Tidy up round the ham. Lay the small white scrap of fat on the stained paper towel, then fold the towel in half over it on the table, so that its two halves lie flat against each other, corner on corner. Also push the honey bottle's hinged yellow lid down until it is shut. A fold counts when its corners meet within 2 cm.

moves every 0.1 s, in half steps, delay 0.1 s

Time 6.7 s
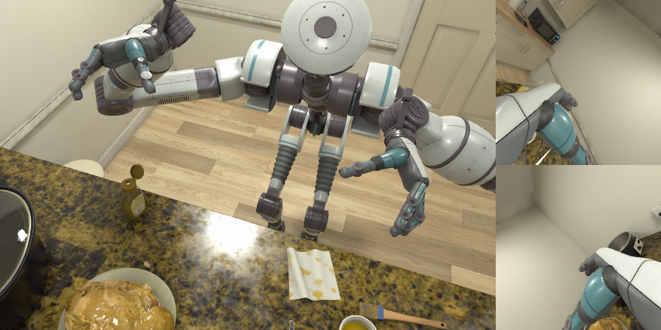C546 R433619417510517402401497489119t521486652i530630654m506630655e394698515 L563646372418511443442488581119t521514652i530370654m506370654e689693416

hold
R500496500 L500496500
R501488502e506504479 L501488502e494502496
R501478502e512504467 L501478502e490498495
R501470502e515496463 L500470500e490490495
R501462502e515486468 L500462500e491480497
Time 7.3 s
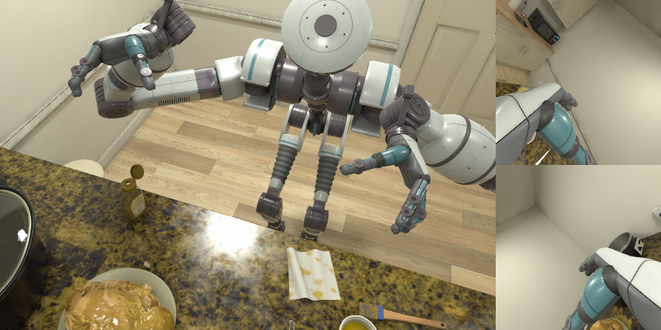C546 R433616417510517402401497489119t521486652i530630654m506630655e395698511 L563644372418511443442488581119t521514652i530370654m506370654e687693415

R501452502e516478465 L501454502e489472497
R501442502498500501500e519468462 L501442502498500501500e489464497
R502444499e517466463 L501444502e487464498
R502450499e515468470 L500450500e489466497
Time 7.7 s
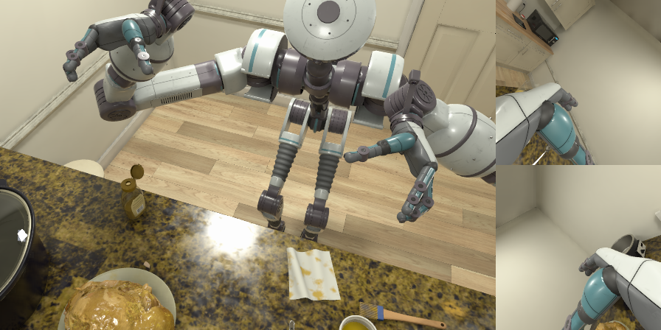C546 R433605418511516402401497489119t521486652i530630654m506630655e399692503 L563633372418510443442488581119t521514652i530370654m506370654e685686414

R500458500e513468481 L500458500e494466500
R500458500e512468484 L500458500e494466500
R500460500e510470486 L501460502e496466501
R500462500e512470486 L500460500e496466501
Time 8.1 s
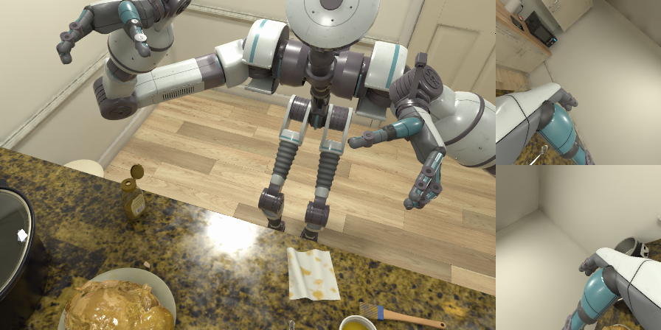C546 R434597417511516402401497489119t521486652i530630654m506630655e401687500 L563625372418510443442488581119t521514652i530370654m506370654e684681414

R500462500e511470488 L500462500e497466503
R501456502e512466486 L500456500e496462501
R501458502e511468488 L501458502e497464503
R501456502e513466487 L501456502e497462503
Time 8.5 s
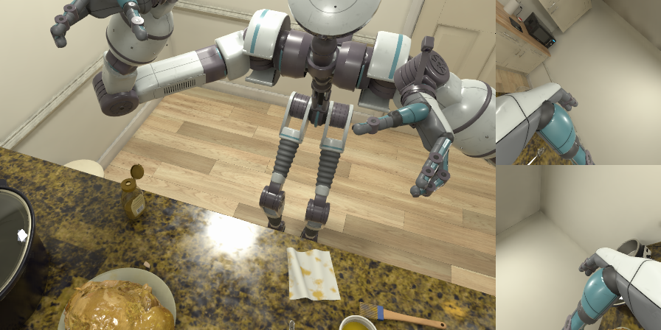C546 R434589418511516402401497489119t521486652i530630654m506630655e403681497 L563616372418510443442488581119t521514652i530370654m506370654e683673414

R501454502e512464492 L501456502e500458506
R500452500e512462492 L501452502e500454506
R501452502e514462491 L501452502e500454506
R501450502498502501500e516462491 L500450500e501454508
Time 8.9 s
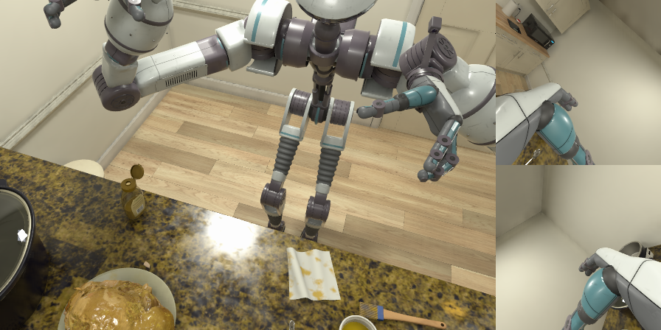C546 R434580418511516402401497489119t521486652i530630654m506630655e406673495 L563607373418510443443488581119t521514652i530370654m506370654e683665415

R501448502e516460491 L500448500498500501500e501450510
R500450500e516460491 L501450502e501452510
R501458502e515464495 L501458502e501458510
R501460502e516468497 L501460502e502460512
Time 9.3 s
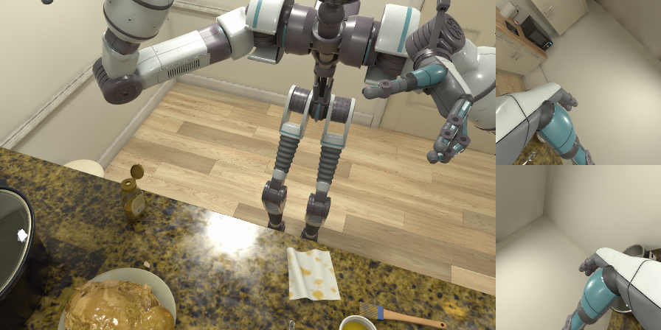C546 R434569418510515402401496489119t521486652i530630654m506630655e409665493 L563596373418509443443489581119t521514652i530370654m506370654e683655417

R501460502e520468496 L500460500e502458514
R500456500e523466494 L500456500e501456515
R500458500e526468496 L502458499e501456516
R499460498e530472495 L502460499e502456518
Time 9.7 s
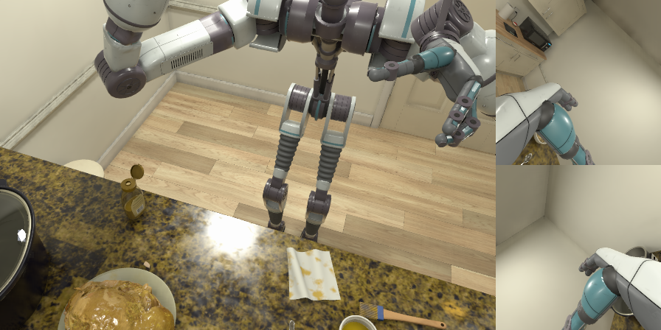C546 R434560419510515402401496489119t521486652i530630654m506630655e414657492 L563587373418509443443489581119t521514652i530370654m506370654e683645421

R499470496502500499500e531480498 L499472498502500499500e503462522
R499482492e534490502 L497482497e504466526
R497494490502500499500e532500494 L498494492502498499500e502482518
R496506489e527512485 L498506492e498498507
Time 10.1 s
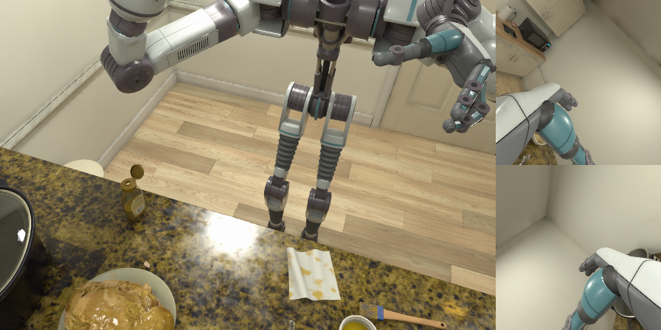C546 R434554418511516402401497489119t521486652i530630654m506630655e419654491 L563581373418509443443488581119t521514652i530370654m506370654e684639424

R497510490e514510485 L498510492502500499500e495508497
R499498496500502500500 L499496496
R501492504 L501492502500500500500
hold
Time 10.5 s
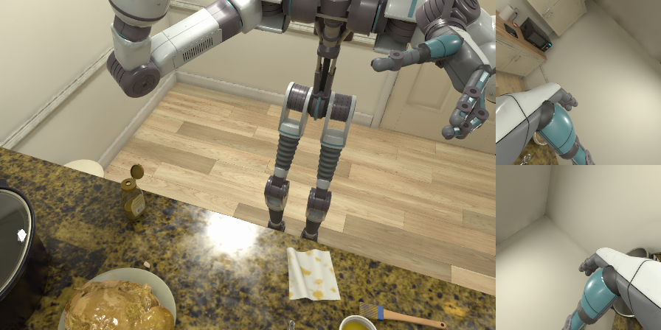C546 R433556416510517402401497489119t521486652i530630654m506630655e422656490 L562583371418511443442488581119t521514652i530370654m506370654e684639425

hold
Rm500499500
Ri497500500m500482500
Ri494500500m500450485
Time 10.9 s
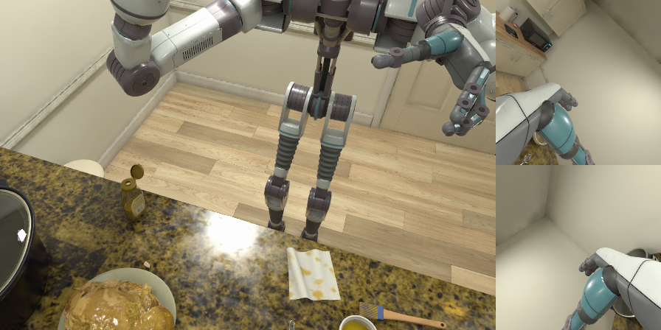C546 R433555417510517402401497489119t521486652i530630654m506630655e422656490 L563582372418511443442488581119t521514652i530370654m506370654e684639425

Ri493500499m502433457
Ri494500499m503445442
Rm503473454
hold
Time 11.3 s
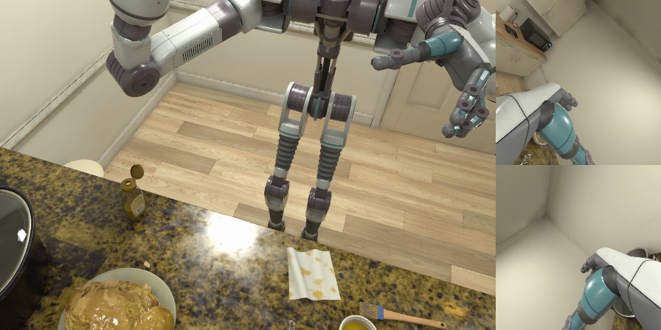C546 R433555416510517402401497489089t521486652i523629653m507562616e422656490 L563583371418511443442488581119t521514652i530370654m506370654e684639425

hold
hold
R502526493506500500500t500501500i500492502
R505556488515502499500t500504501i500488502
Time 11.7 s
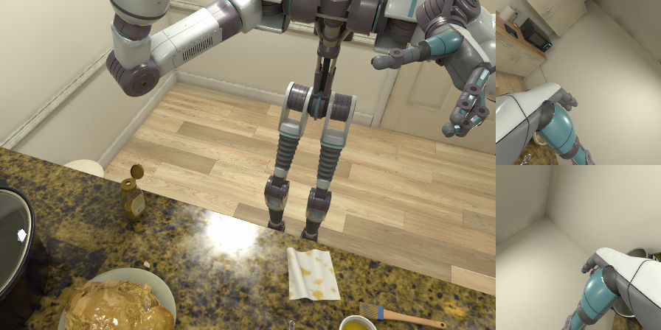C546 R433555416510517402401497489085t521486652i521629653m509554593e422656490 L563583371418511443442488581119t521514652i530370654m506370654e684639425

R506590479523504499500t500508501i500486501
R506610473527506500500t500510501i500488500e499540523
R504624467531506498500t500511500i500490500e498542526
R505624469531506498500t500511500i500490499e500540525
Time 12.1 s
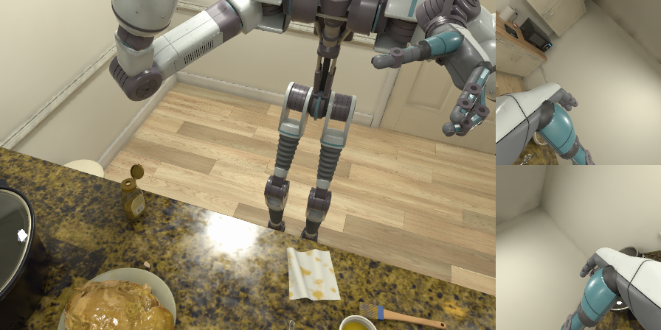C546 R434572413508530405400499491069t522494653i521614654m509554593e422663493 L563582372418511443442488581119t521514652i530370654m506370654e684639425

R507624470533504498500t499511500i500489493e504540520
R509622470534504500500t500511500i502489488e506536517
R508624468534504500500t500510497i503490484e507536517
R506624467531506498500t501510490i503491487e509534514
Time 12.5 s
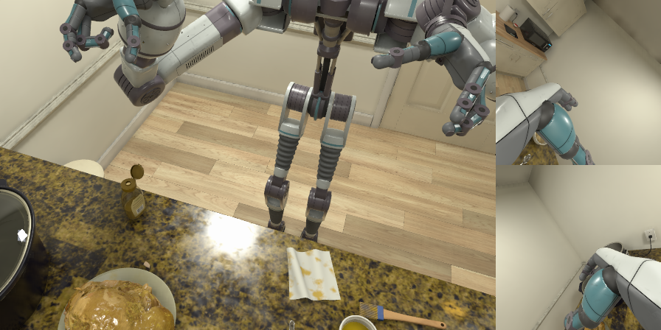C546 R435599407505550413400501495048t521507653i522599648m509554593e423671497 L563582372418511443442488581119t521514652i530370654m506370654e684639425

R506624467531506498500t502511484i502491493e503526516
R506626467533506498500t502509483i501491498e486506528
R507624468533504498500t501509489i500497500e471484535
R505622469531504498500t500509495i500496500e469472533
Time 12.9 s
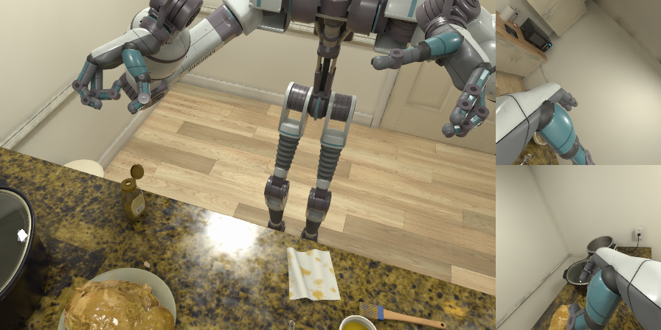C546 R437628400502569428400503500027t524523636i525586636m509554593e421675503 L563583371419511443442488581119t521514652i530370654m506370654e684639425

R507628468531504498500t500504500i500499499e476476523
R507624468531504498500t500500502i501495498m500500498e484478509
R505616469531504498500t500495500i500499500m500500499e489478499
R502608474529504499500t500499499e494480494
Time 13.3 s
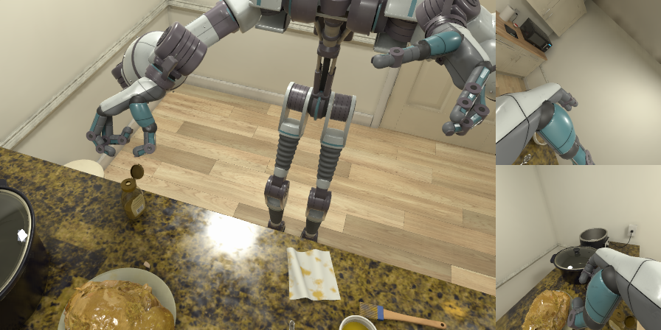C546 R438651395500582442400503504020t524528635i526584635m509554593e418672506 L563582372419511443442488581119t521514652i530370654m506370654e684639425

R500596479527504498500t501504498m500500501e496480489
R500590481525504498500t500506499e499482485
R500586481525504498500t500505500e505484482
R502586480525504498500t500504499i501496499m500500499e510488478
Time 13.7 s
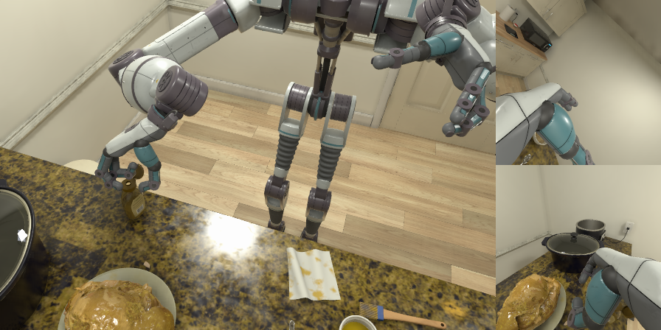C546 R438673392500591459400503507019t524529633i526583635m509554593e417669504 L563582372419511443442488581119t521514652i530370654m506370654e683639425

R500588481525504498500t501507498i502492497m500500496e513494475
R500592481525504498500t500501500i500501500m500501500e516500472
R500590479525504498500m500500501e521504468
R500586479523504499500e524504465
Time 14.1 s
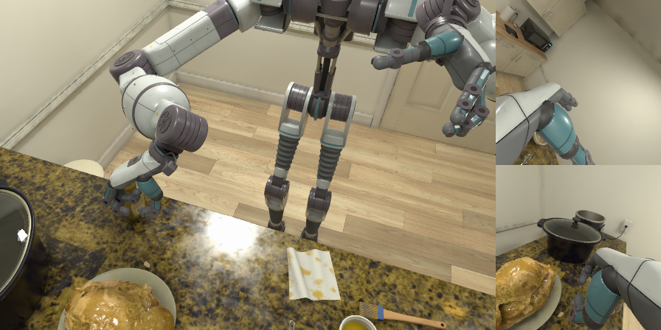C546 R438691389499597476401502511010t525535632i527578634m509554591e420667499 L563583372419511443442488581119t521514652i530370654m506370654e684639425

R500586481523504501500e528508464
R501588483523504501500e532514462
R501572483519504500500
R500556487515502499500
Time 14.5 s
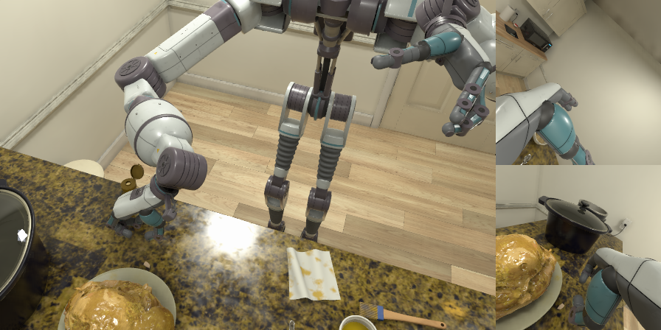C546 R438709385499600493401500514016t524533633i526584635m509554593e426669492 L563582372419511443442488581119t521514652i530370654m506370654e683639425

R500530494
R500512500502500499500
hold
hold
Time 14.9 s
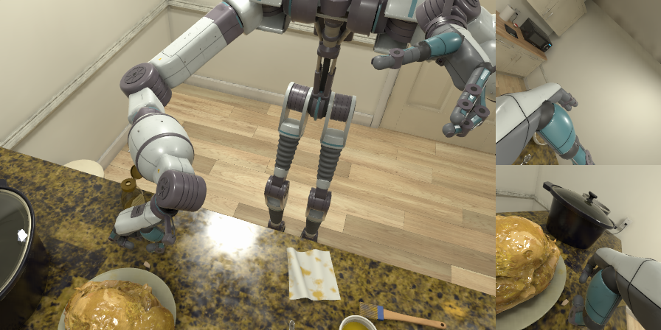C546 R438717384500600500401500515016t524533634i526584635m509554593e429671489 L563582372419511443442488581119t521514652i530370654m506370654e684639425

hold
R500512500
R500526500
R501544502
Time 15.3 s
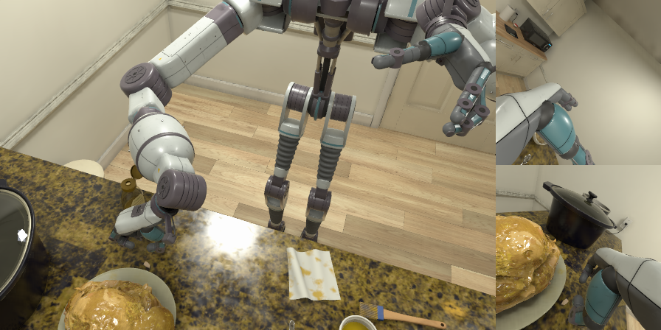C546 R439718384500600499401500515016t524533633i526584635m509554593e429671489 L563582372418511443442488581119t521514652i530370654m506370654e684639425

R501550502
R501556502e506518506
R501552502e504514505
R501540502
